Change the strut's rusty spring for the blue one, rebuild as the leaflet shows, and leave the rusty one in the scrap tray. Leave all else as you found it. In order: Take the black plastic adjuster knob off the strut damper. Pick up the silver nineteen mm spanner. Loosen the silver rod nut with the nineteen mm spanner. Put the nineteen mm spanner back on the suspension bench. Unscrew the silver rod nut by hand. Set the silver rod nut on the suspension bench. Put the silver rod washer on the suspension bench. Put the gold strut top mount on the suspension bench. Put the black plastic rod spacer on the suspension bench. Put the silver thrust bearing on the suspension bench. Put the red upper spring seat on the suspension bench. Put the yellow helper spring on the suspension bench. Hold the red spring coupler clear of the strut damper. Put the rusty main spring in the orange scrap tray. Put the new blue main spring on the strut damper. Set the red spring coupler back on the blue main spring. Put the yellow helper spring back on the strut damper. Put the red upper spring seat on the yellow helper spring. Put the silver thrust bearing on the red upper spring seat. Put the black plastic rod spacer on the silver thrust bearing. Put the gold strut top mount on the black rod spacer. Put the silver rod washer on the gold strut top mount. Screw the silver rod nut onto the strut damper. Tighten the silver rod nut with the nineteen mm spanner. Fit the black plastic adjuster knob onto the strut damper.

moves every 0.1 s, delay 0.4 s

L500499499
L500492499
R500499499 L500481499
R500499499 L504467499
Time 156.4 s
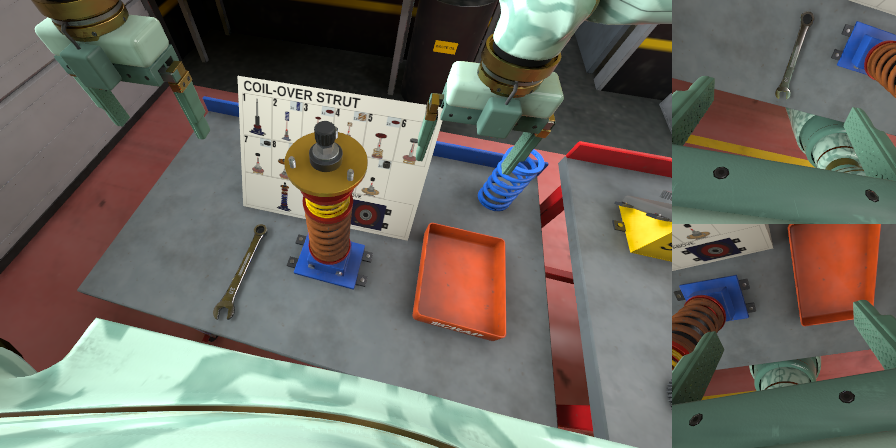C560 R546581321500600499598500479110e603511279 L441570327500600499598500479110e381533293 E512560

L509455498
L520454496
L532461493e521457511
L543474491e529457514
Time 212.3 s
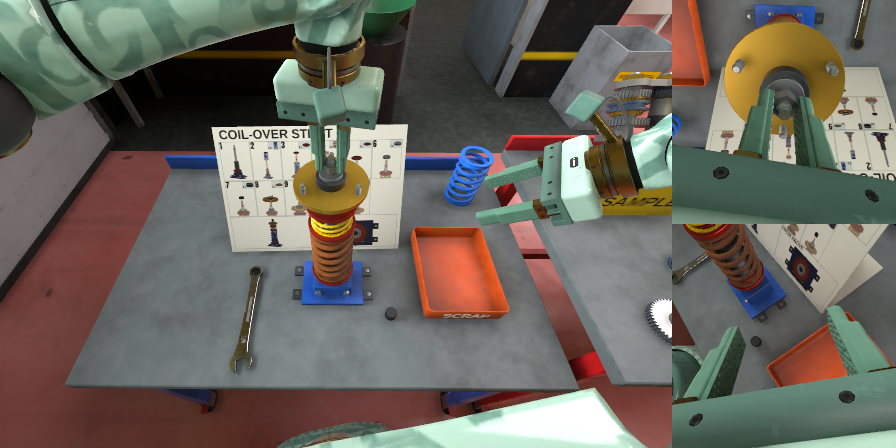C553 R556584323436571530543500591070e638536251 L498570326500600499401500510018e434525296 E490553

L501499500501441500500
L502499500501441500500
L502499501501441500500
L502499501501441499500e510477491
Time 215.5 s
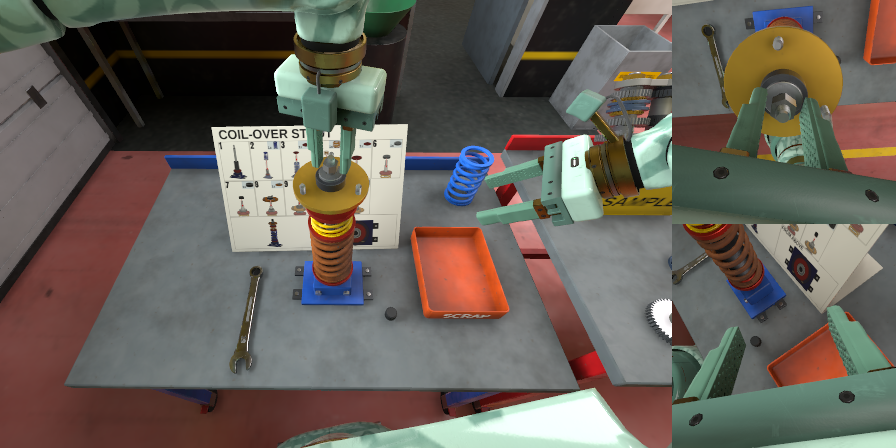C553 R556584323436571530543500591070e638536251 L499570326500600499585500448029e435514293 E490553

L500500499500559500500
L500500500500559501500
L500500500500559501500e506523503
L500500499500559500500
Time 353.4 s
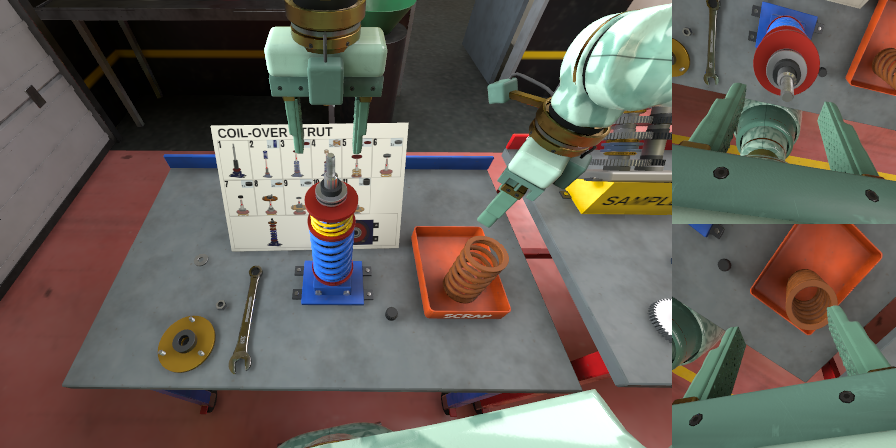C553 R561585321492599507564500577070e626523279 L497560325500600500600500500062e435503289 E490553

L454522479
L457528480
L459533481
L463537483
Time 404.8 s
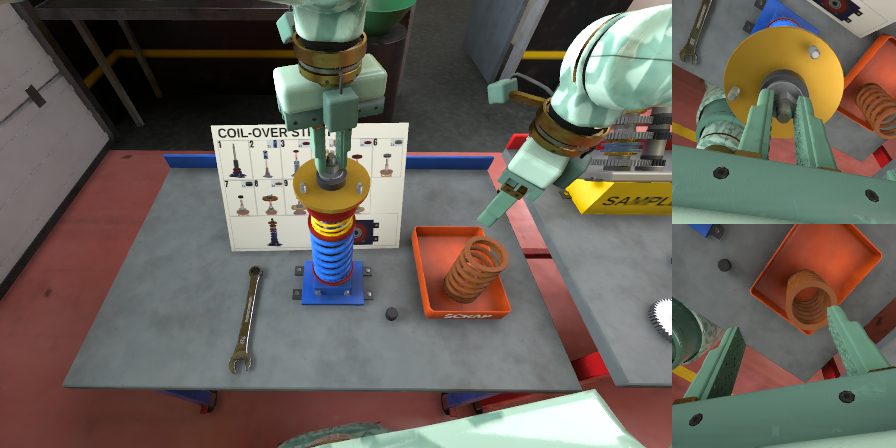C553 R561585321492599507564500577070e626523278 L499569325500600501599500511018e436507291 E490553

L500500498500559501500
L500500498500558501500e500526505
L499500498499559501500
L499500498499559501500
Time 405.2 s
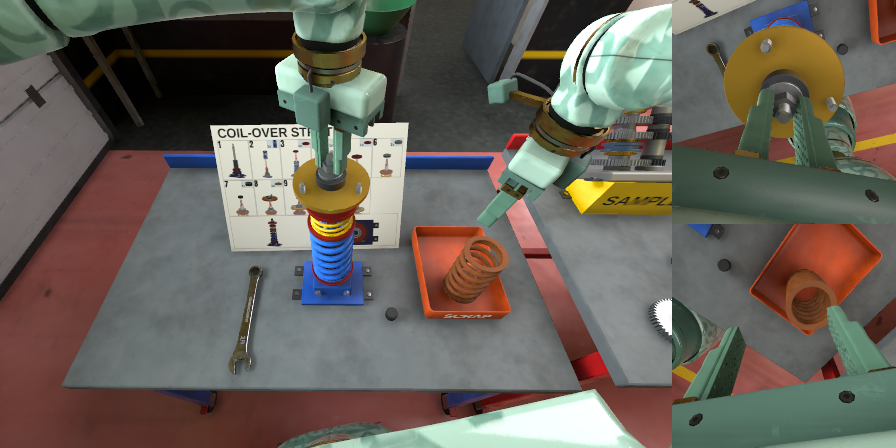C553 R561585321492599507564500577070e626523278 L499569325500600500571500430018e434517294 E490553

L499500498500559500500
L499500499500559500500
L499500499500559501500e507523502
L499500499500559501500e505516501
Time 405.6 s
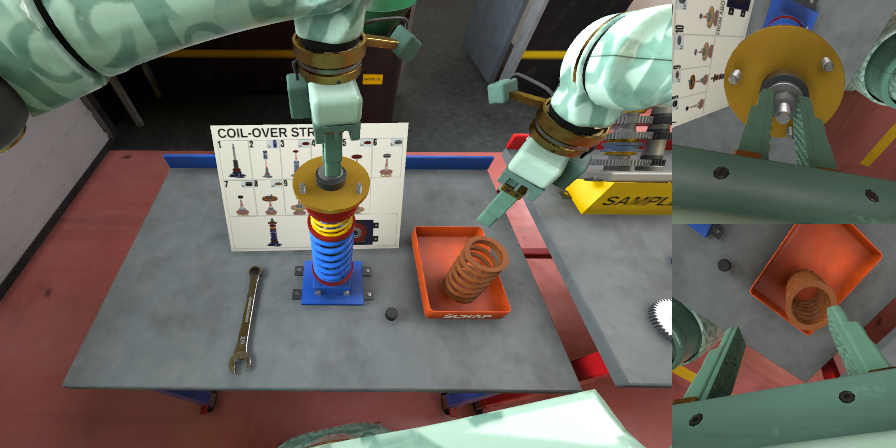C553 R561585321492599507564500577070e626523278 L499569325500600500493500400018e434527296 E490553

L499500499500559501500e502507500
L499500500500559501500e501501500
L499500500499559501500e500498500
L499500500500559501500e500498500
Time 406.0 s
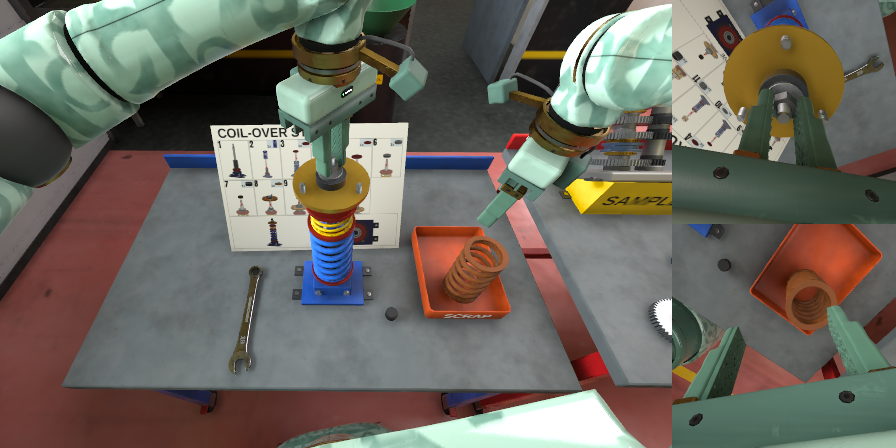C553 R561585321492599507564500577070e626523278 L498569325500600500426500433018e436534296 E490553

L500500500500559501500e501497500
L500500500500559501500e501500500
L500500500500558501500e501500500
L500500500500547500500e500498500
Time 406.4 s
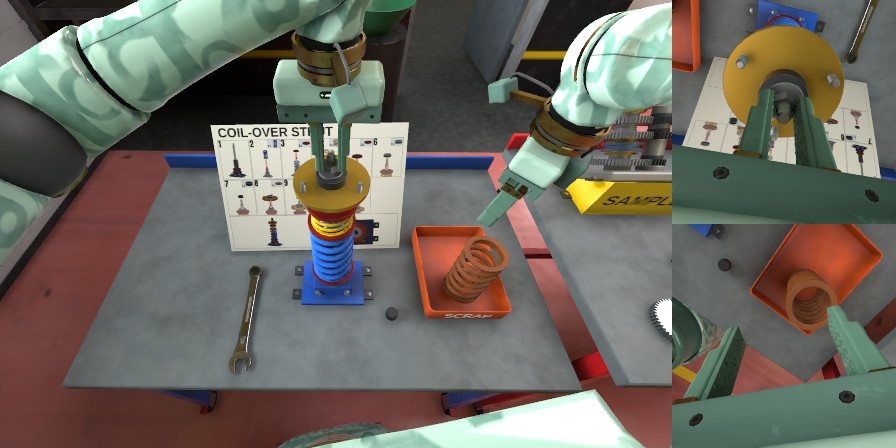C553 R561585321492599507564500577070e626523279 L498569325500600500401500514018e437536296 E490553

L500500500500534500500
L501500500500519500500
hold
hold
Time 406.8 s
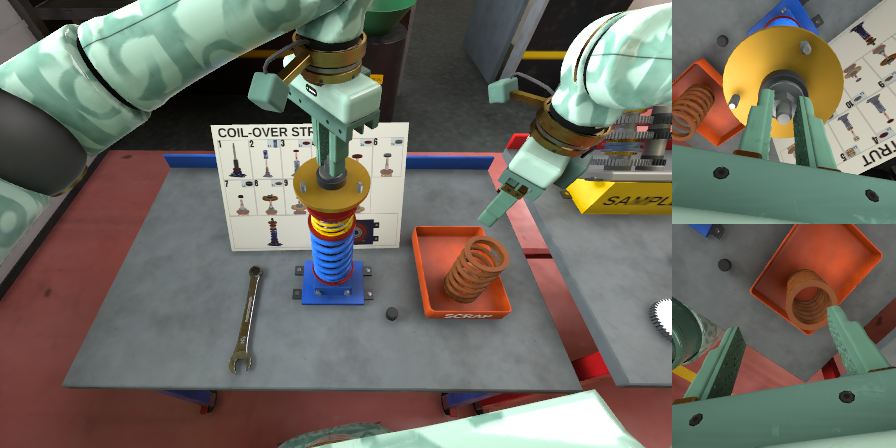C553 R561585321492599507564500577070e626523278 L498569325499600500446500584018e437536296 E490553

hold
hold
L501500499500499500511
hold
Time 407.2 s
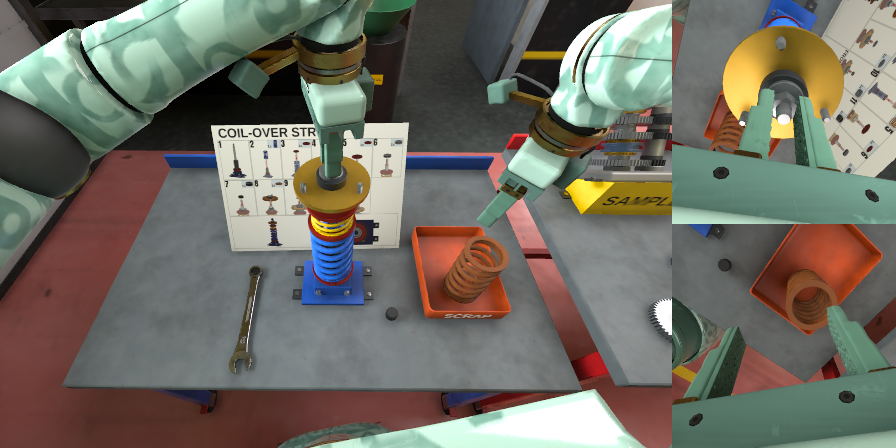C553 R561585321492599507564500577070e627523279 L498569325500600500476500597018e437537296 E490553

L500500499500498500500
L500500499500488500500
L500499500500475500500
L500499500501459500500
L499499500501447499500
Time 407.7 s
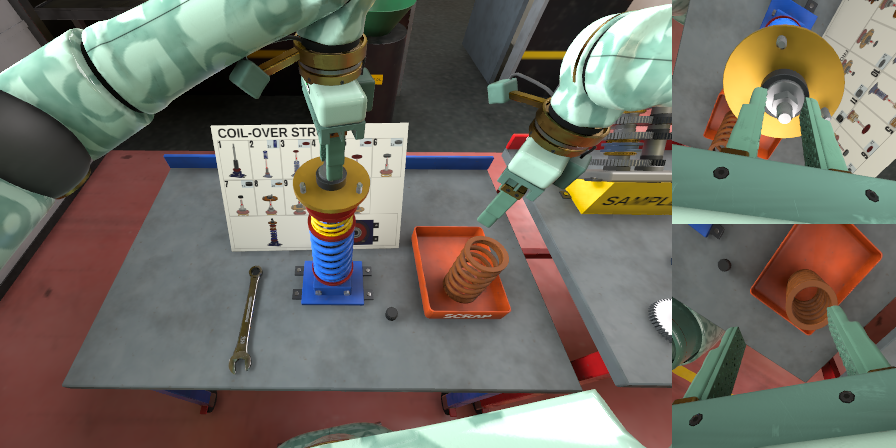C553 R561585321492599507564500577070e626523279 L498569325499600500476500597029e437536296 E490553

L499499499501442499500
L499499499500441499500
L500499499500441499500
L500499500500441499500
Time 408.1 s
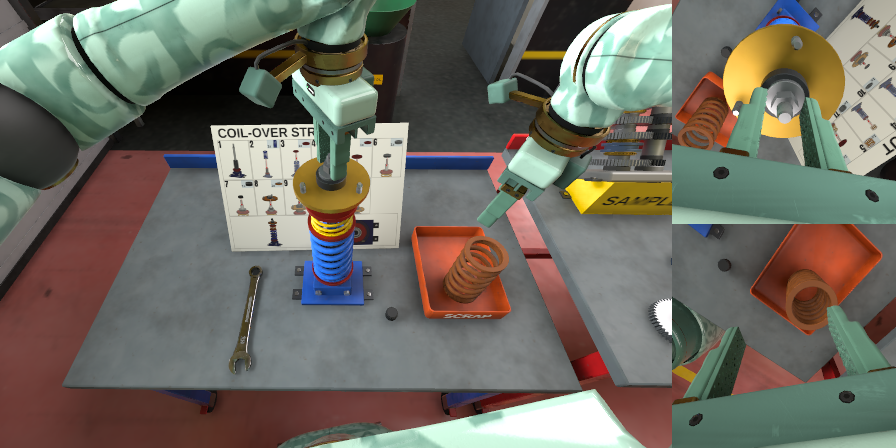C553 R561585321492599507564500577070e626523279 L499570325499600500436499577029e435530296 E490553

L500499500500441500500
L500499499500441500500
L500499499501442500500
L500499499501441499500
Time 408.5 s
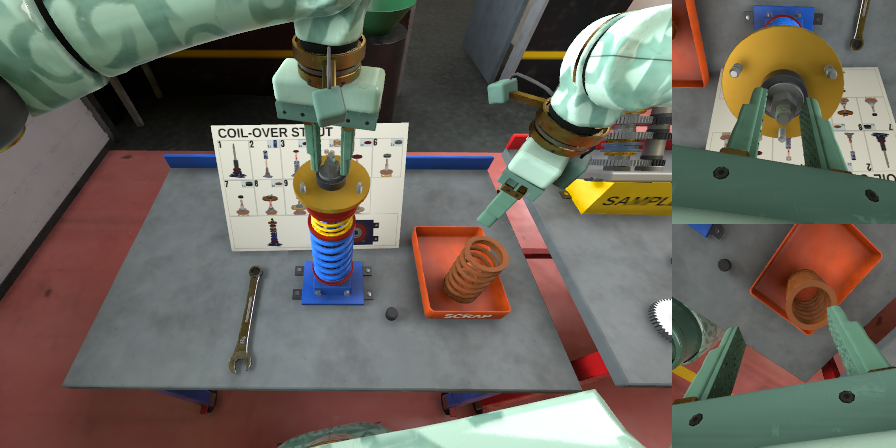C553 R561585321492599507564500577070e626523279 L498570325500600500401500511029e434523295 E490553

L500499500500441499500
L500499500500442499500
L500499500500441499500
L500499499500441499500e511476490
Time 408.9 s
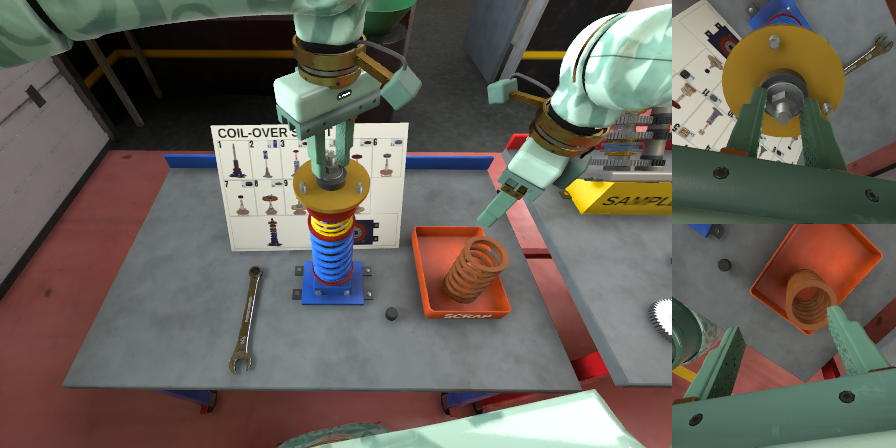C553 R561585321492599507564500577070e626523279 L498570325500600500436500423029e435511292 E490553

L500499499500441500500e509483492
L500499500501441500500e505492496
L500500500501442499500e502496498
L500500500500441499500e500499499
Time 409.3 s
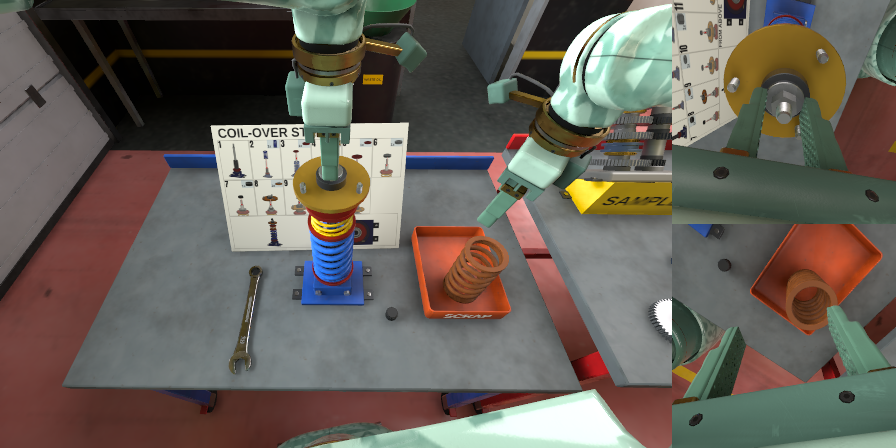C553 R561585321492599507564500577070e626523279 L499570325500600500507500400029e437504290 E490553

L500499500500441499500e501500500
L500499500500441499500e499502501
L499500500501441499500e499500500
L499500500501443499500e501498499
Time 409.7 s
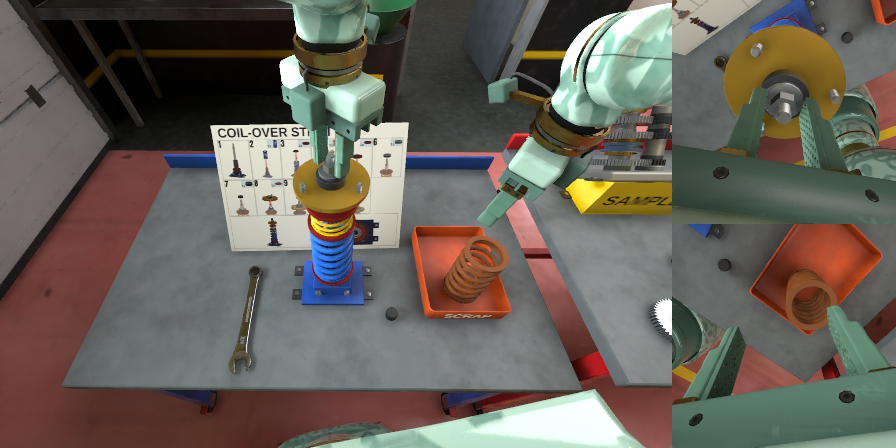C553 R561585321492599507564500577070e626523278 L499569325500600501581501441029e439499287 E490553

L500499499500453500500e501500500
L500499499500466500471
L500500500500481500500
hold
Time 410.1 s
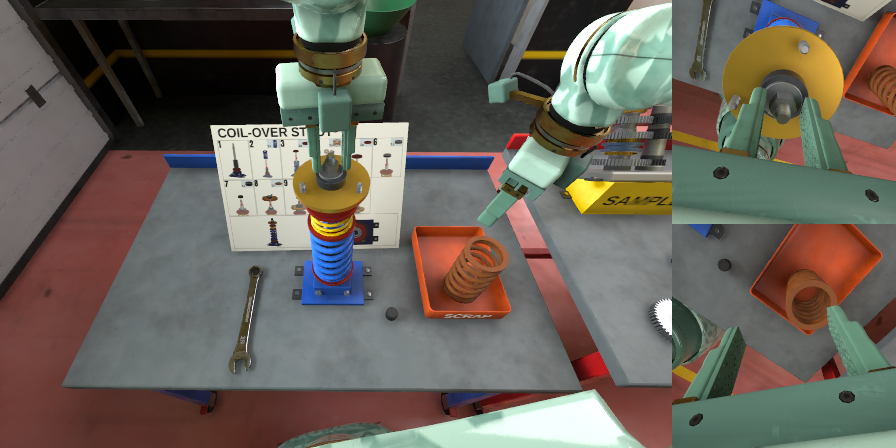C553 R561585321492599507564500577070e626523278 L498569325500600501594500534029e440498287 E490553

hold
L501499500500503499500
L501499500500512499500
L501499499500525500500
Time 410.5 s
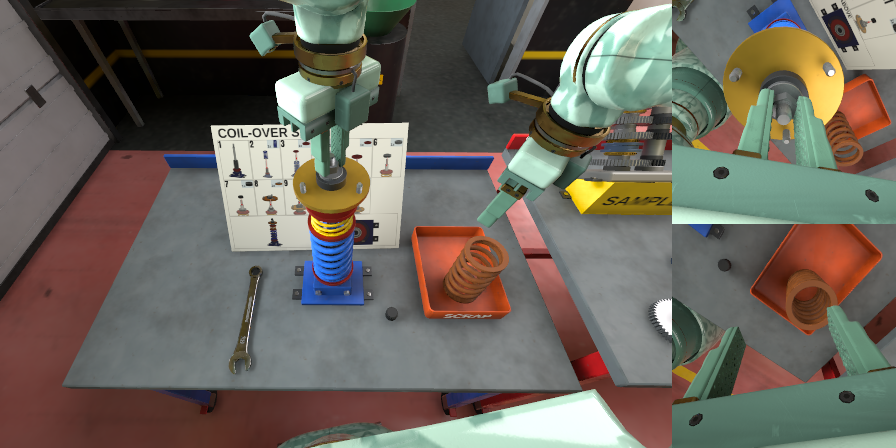C553 R561585321492599507564500577070e626523279 L498570325499600500572501569018e440498287 E490553

L501500499500540500500
L501500499500551500500
L501500499499557500500
L501500498499559501500
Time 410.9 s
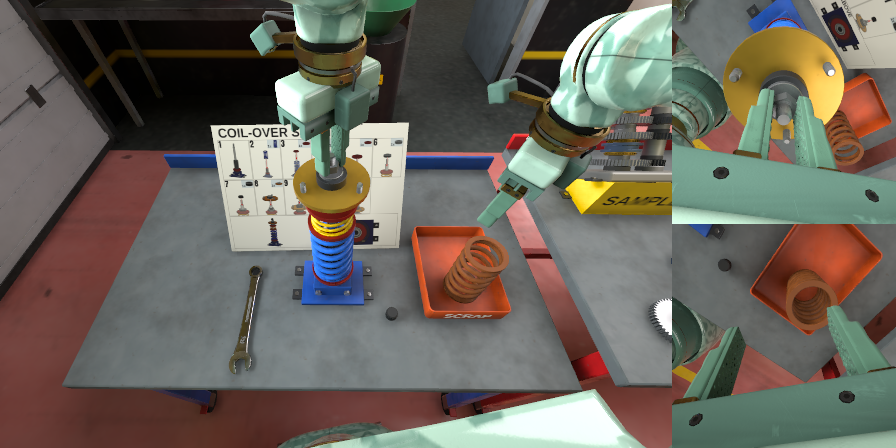C553 R561585321492599507564500577070e626523279 L498569325499600500576501565018e440499287 E490553

L500500498500559501500
L500500498499558500500
L500500498499558501500
L500500498500558501500
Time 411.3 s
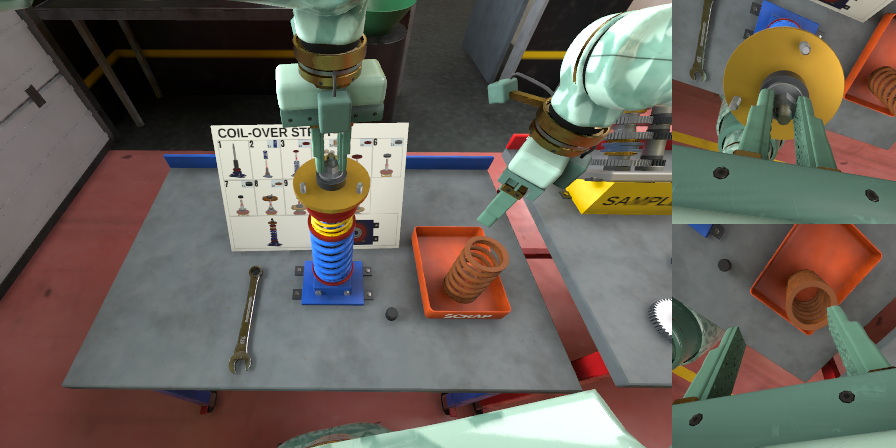C553 R561585321492599507564500577070e626523278 L499569325500600500600500491018e436508291 E490553

L500500498500558501500
L499500498499558501500
L499500498499558501500
L499500498500558500500e502525504
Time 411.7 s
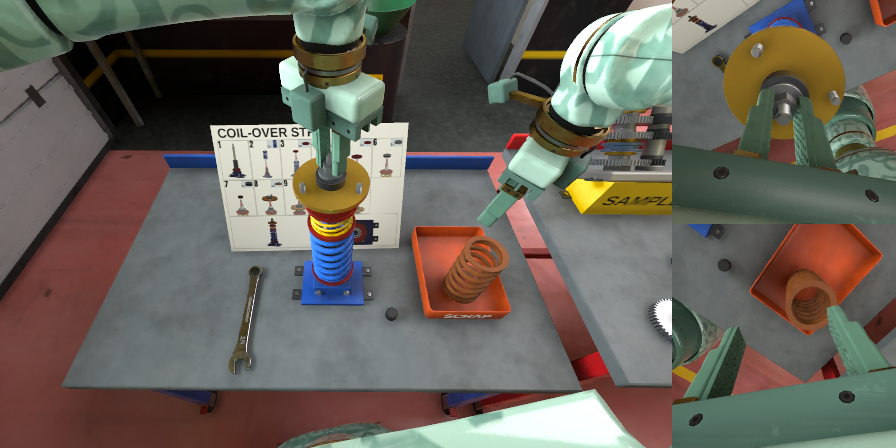C553 R561585321492599507564500577070e626523278 L499570325500600500567500426018e434516293 E490553

L499500499500558500500
L499500499499558501500
L499500499500557501500e508522502
L499500499500557500500e505516501
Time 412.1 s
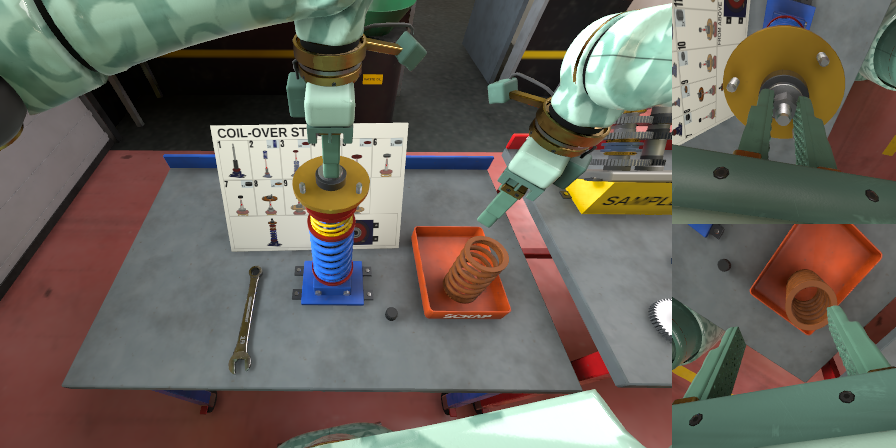C553 R561585321492599507564500577070e626523278 L499570325500600500489500401018e434525295 E490553

L499500500500558500500e501506500
L499500500500557500500e500501500
L499500500500557501500e501501500
L500500500500556501500e501499500
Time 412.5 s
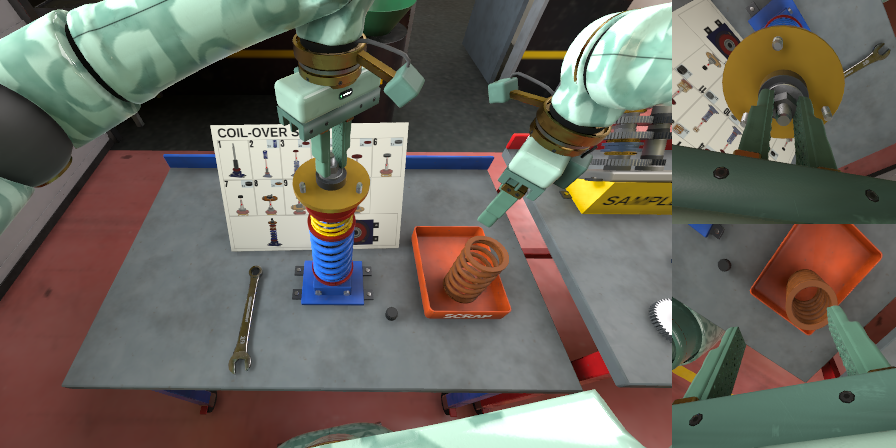C553 R561585321492599507564500577070e626523278 L498569325500600500412500452018e436536296 E490553

L500500500500546500500
L500500500500533500500e499499500
L500500500500518501500
hold
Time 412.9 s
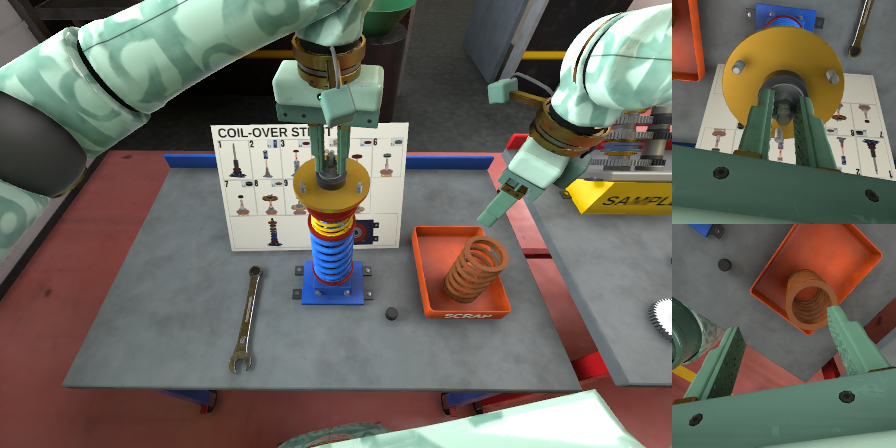C553 R561585321492599507564500577070e626523279 L498570325500600500406500534018e437536296 E490553

hold
L501500500500501500520
hold
hold
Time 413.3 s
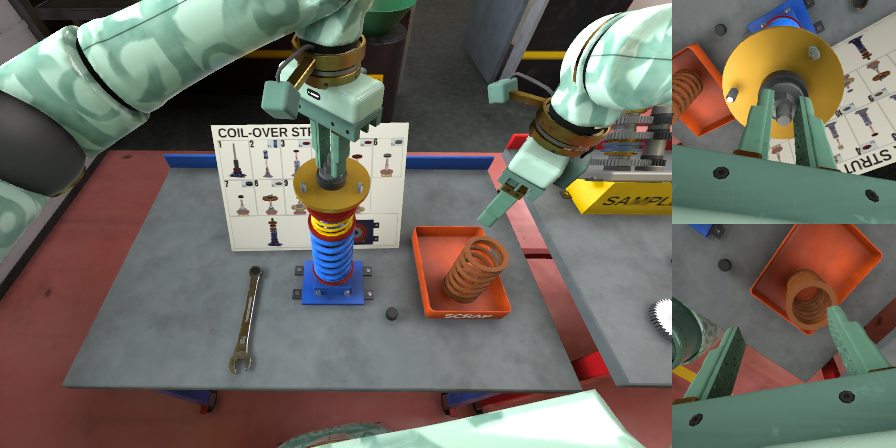C553 R561585321492599507564500577070e626523279 L498570325499600500427500568018e437536296 E490553

hold
L499498499500499500500
L499496499500492500500
L500494500501484500500
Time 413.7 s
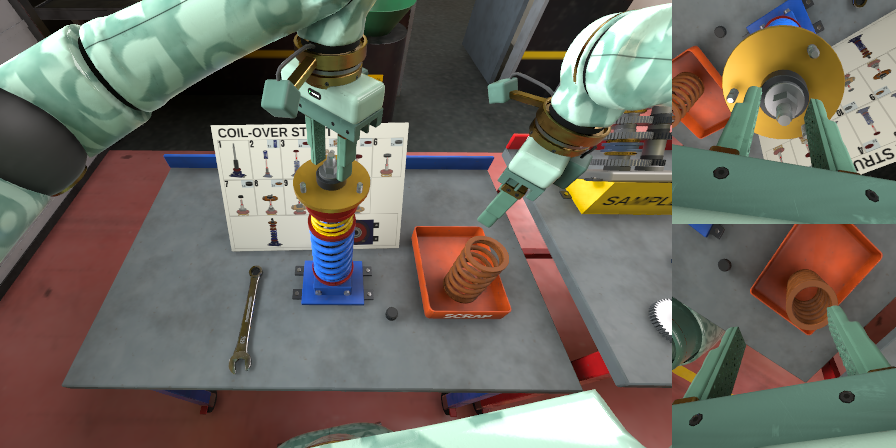C553 R561585321492599507564500577070e626523278 L498570325499600499427500568038e437536296 E490553

L500490500501475500500
L500487499500468499500
L500486499500465499500
L500486500500465500500
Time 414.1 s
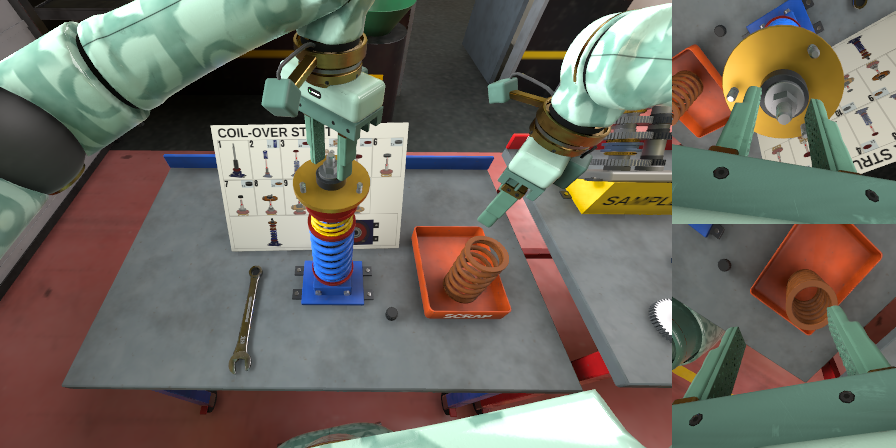C553 R561585321492599507564500577070e626523278 L498569325499600500422500563038e436533296 E490553

L499486500500465500500
L499487499500465500500
L498488499500465499500
L497490500501467499507
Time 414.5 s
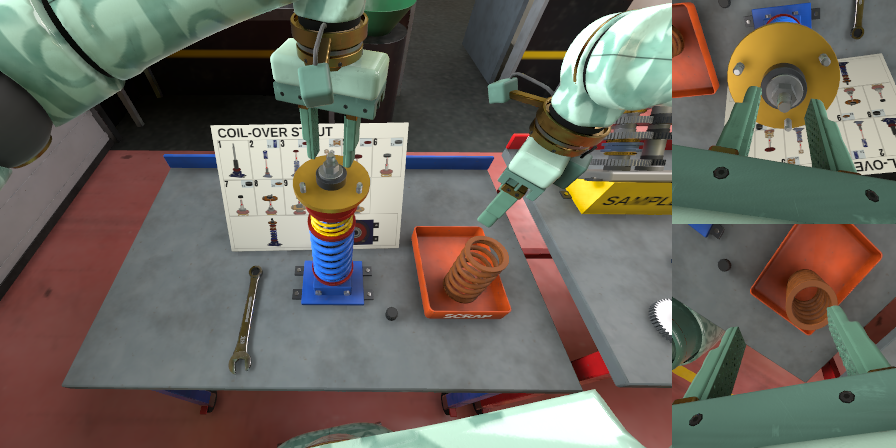C553 R561585321492599507564500577070e626523279 L499564325500600500404500527038e435526296 E490553

L494493501501476500500
L488496502500485500500
L474502505499496500500
L461510508500504500500
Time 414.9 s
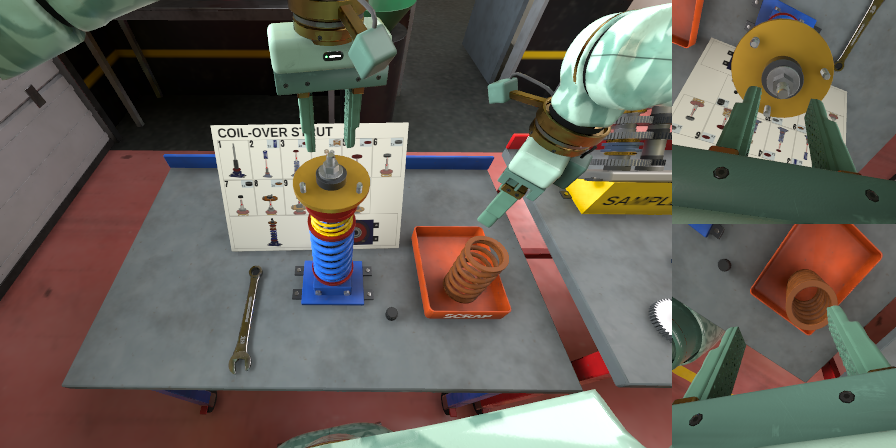C553 R561585321492599507564500577070e626523279 L498559325500600499403500476038e435516294 E490553

L452517510500507500500
L449522509500508500500
L454531506500508500500
L461539502500508501500
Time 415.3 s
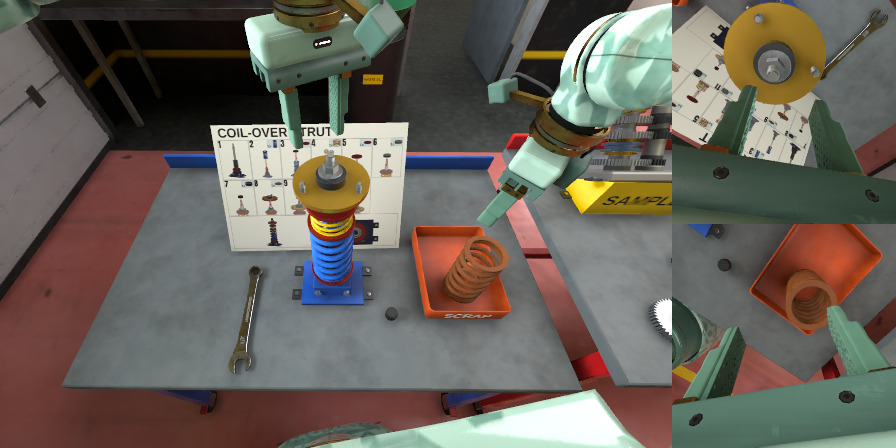C553 R561585321492599507564500577070e626523279 L492558326500600500412500453045e430513292 E490553

L469546498500509501500
L475550495500510501500
L480553492500510500500
L485554491500510500500
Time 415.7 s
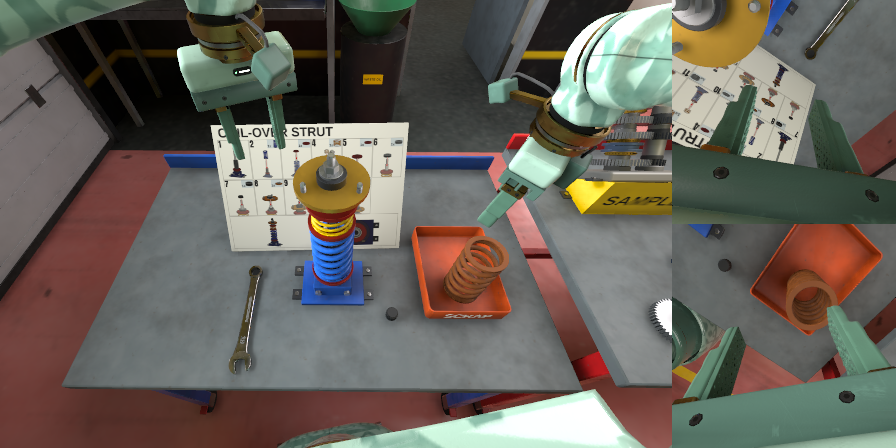C553 R561585321492599507564500577070e627523278 L472568330501600500407501463045e413523290 E490553

L489555490500509500500
L491556489500508500500e492543486
L491555489500508500500e494542485
L492555489500508500500
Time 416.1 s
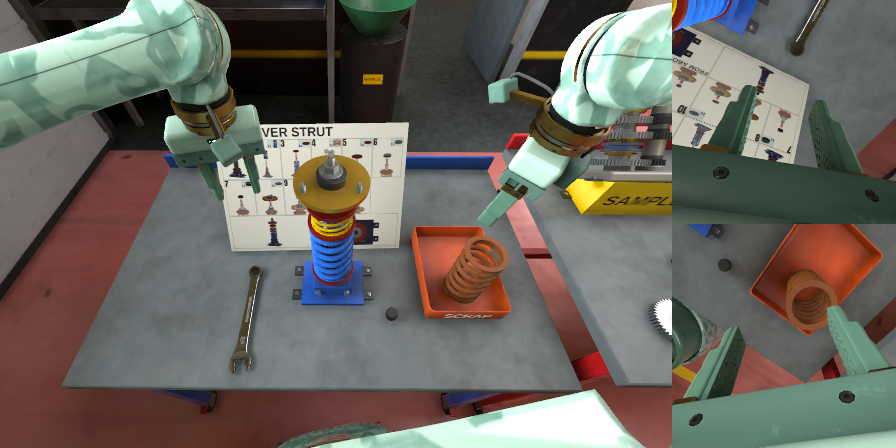C553 R561585321492599507564500577070e626523278 L460592328500600500402500478045e402544285 E490553

L491555489501508501500
L492553489501508500500
L494543491501506500500
L495531494500504500500
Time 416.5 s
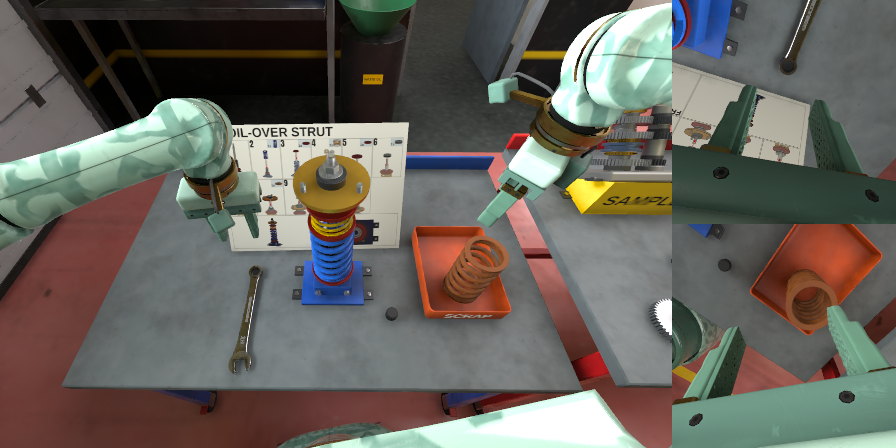C553 R561585321492599507564500577070e626523278 L456616323500600499400500491045e399562279 E490553

L497515497
L499505498501501500500
hold
hold
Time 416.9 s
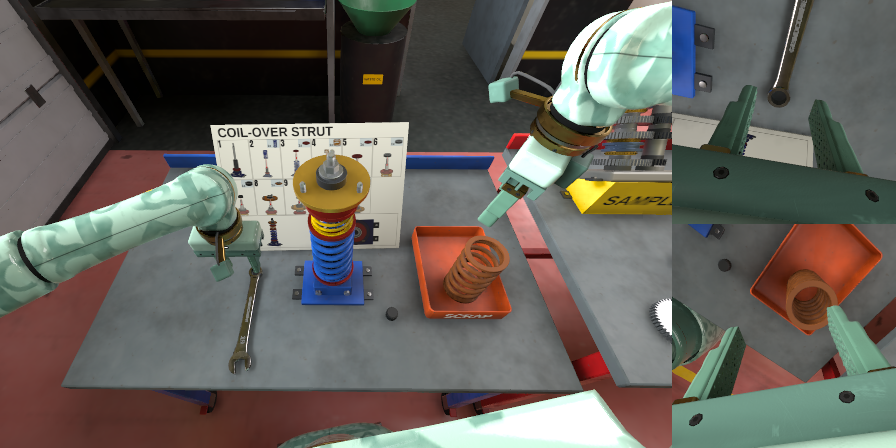C553 R561585321492599507564500577070e627523278 L453634320500600500400500500045e399571274 E490553

L500506494
L500514486
L500523476
L500528472
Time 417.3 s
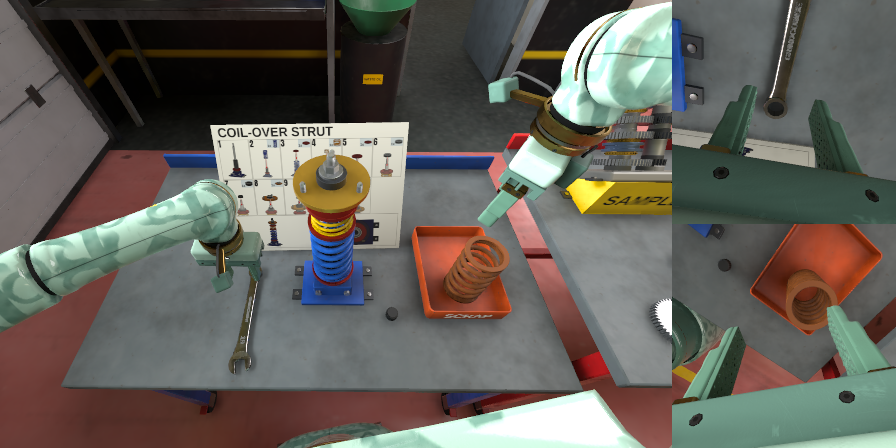C553 R561585321492599507564500577070e626523278 L453639319500600500400500502045e399573272 E490553

L499527476
L499524483
L500520492
L500517497
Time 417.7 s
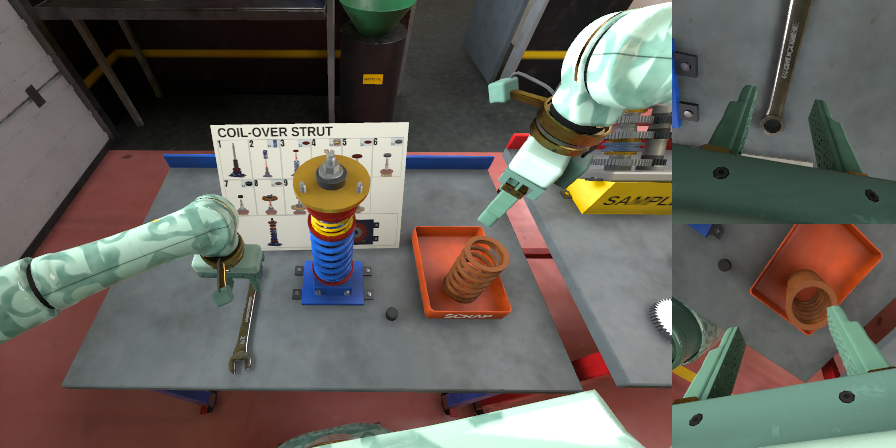C553 R561585321492599507564500577070e626523278 L453646312500600500400500502045e397578267 E490553

L500512500
L501509499
hold
L500501500500500500500
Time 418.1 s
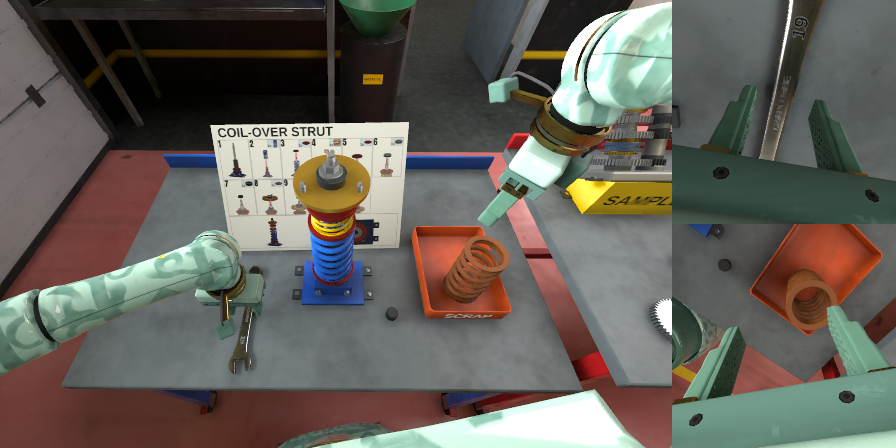C553 R561585321492599507564500577070e626523278 L452655306500600500400500502045e397581264 E490553

hold
hold
R493494499500497500500 L500500500
R484487499500494500500 L500499500500500500460
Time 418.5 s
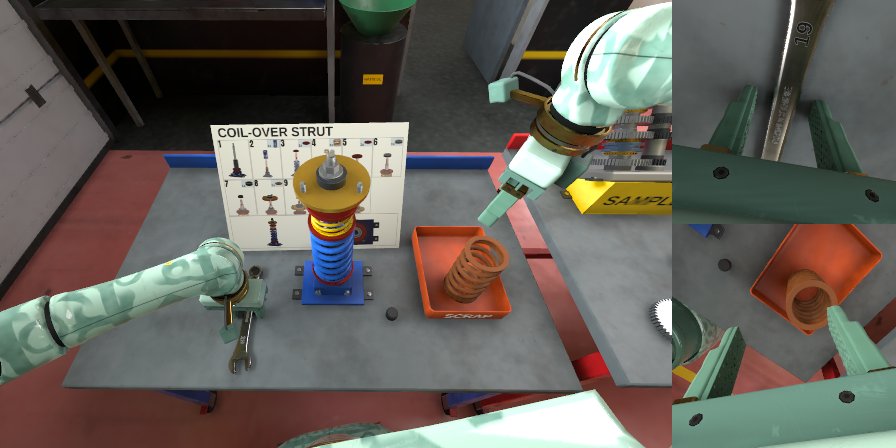C553 R561585321492599507564500577070e626523278 L452659306500600500400500502045e398583264 E490553

R474478500500490500500 L501498500500500500460
R468472500500488500500 L500499500500500500473
R464469499500486500500 L500499500
R462468499500486500500
R462469499500486500500
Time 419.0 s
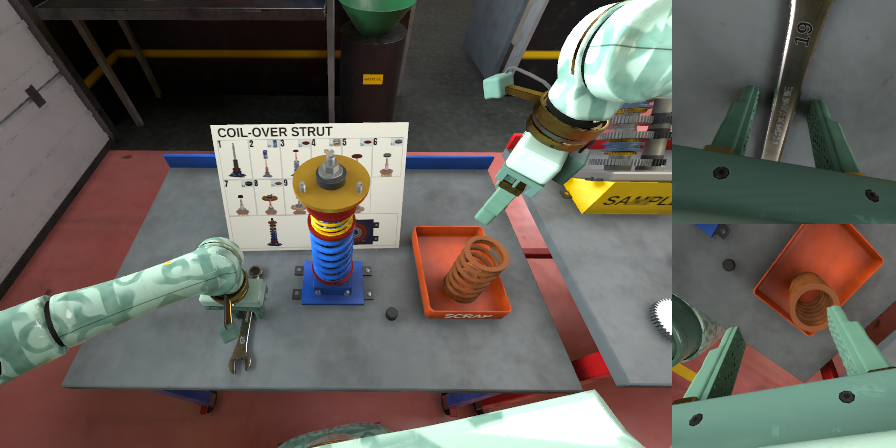C553 R558582320492599507561500579070e625521280 L452659306500600500400500502027e398583264 E490553

R463469499500486500500
R464469498500485501500
R466471498500486501500 L500497500
R474477499500490500500 L500487500
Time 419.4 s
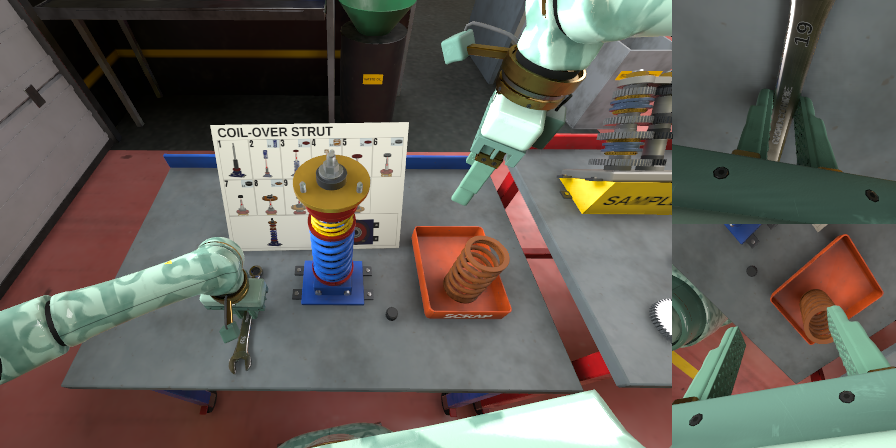C553 R543570321491599505545500590070e615510289 L453659306500600500400500502019e398583264 E490553

R481484499500493500500 L500476500500499500500
R490491499e491492501 L500462503500496500500
L501452507500493500500
L501448513500487500500
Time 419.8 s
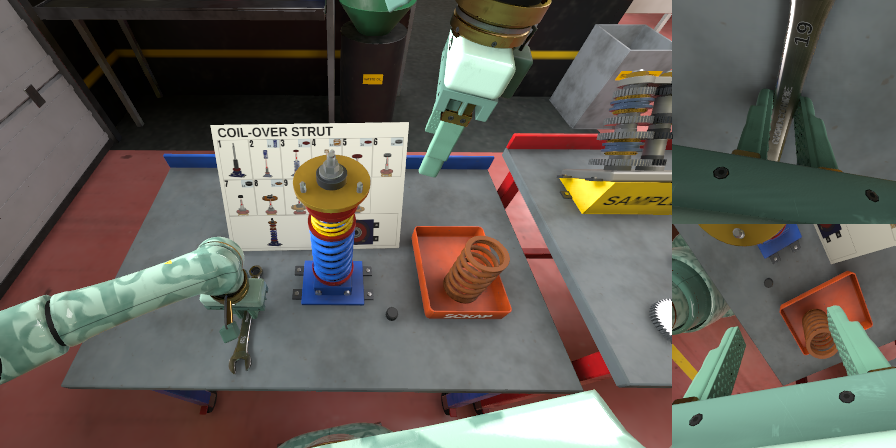C553 R526556320490600502523500597070e600500296 L453658306500600500400500502019e398582264 E490553

L501449518499482500500
L501449521499480500500
L501448521499479500500
L501448520500479500500
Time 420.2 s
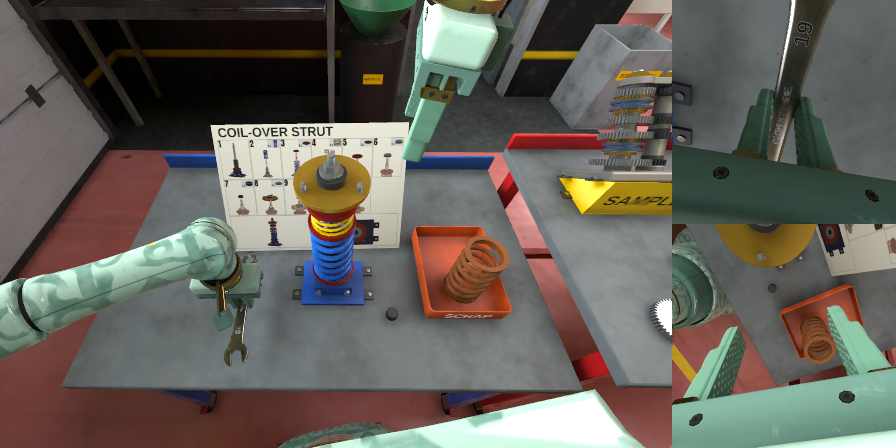C553 R522553320490600502519500598070e597498297 L453644307500600501400500497019e395576266 E490553

L501448520500479500500
L501449521500479500500
L501449521500479500500
L501449520500480500500
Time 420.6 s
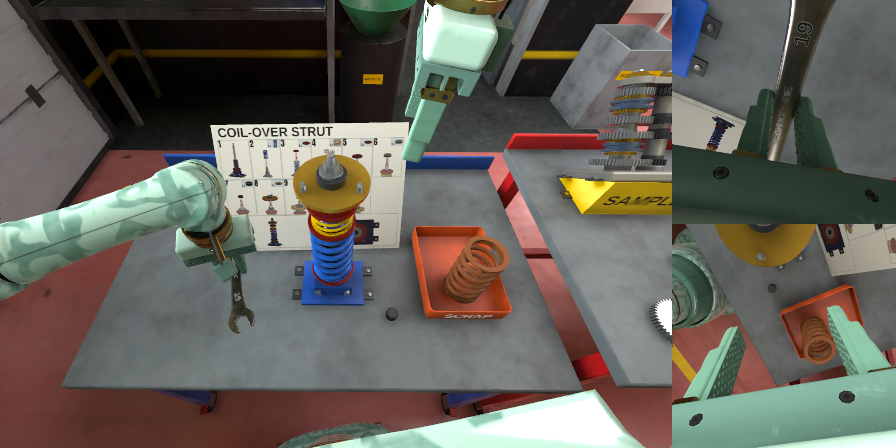C553 R523553320490599502519500598070e597498296 L453623315500600500405500469019e394564274 E490553

L501449520500480500500
L501450520500480500500
L501451520500480500500
L504454518500480500500
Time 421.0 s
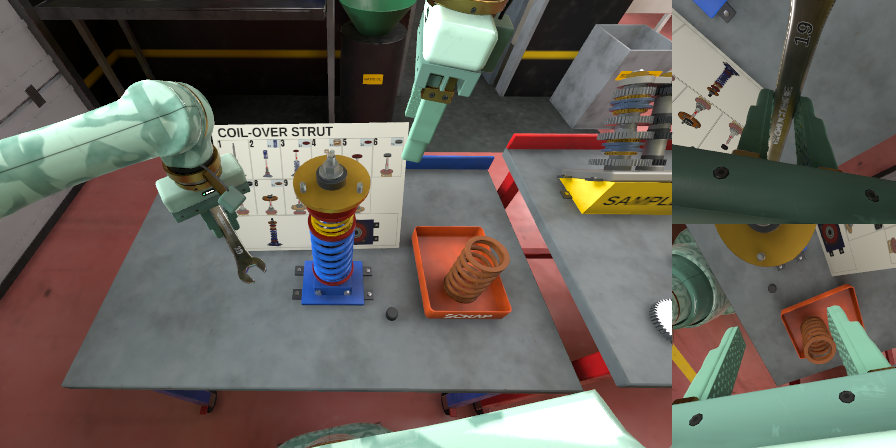C553 R523553320490599502519500598070e597498296 L453598326500600500421500438019e397545282 E490553

L507461514500481500500
L514473508501487500500
L519485503501494501500
L522494499
